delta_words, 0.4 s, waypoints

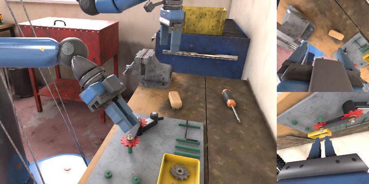R -17 306 442, 64 66 -41, 53 1 85, 17. L 113 200 783, 0 100 0, 25 0 -97, 94. Base. Camera 1202, 1 45 90, 100 -2 0

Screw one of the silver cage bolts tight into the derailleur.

R right 2 up 2 ccw 18 tipleft 25 L right 0
